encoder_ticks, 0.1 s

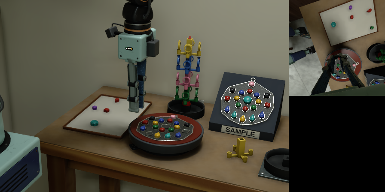R joints -9 36 -35 106 27 47 53, 483 -148 102, 0 0 -100, 100 -6 0, 19. Torso joints 410. Base. Camera -564 -524 575, 88 30 -38, 33 -94 2
1945,2456,1650,3256,2359,2580,2655,19,410,0,0,2048

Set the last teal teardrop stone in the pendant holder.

1992,2446,1652,3293,2360,2553,2596,13,410,0,0,2048
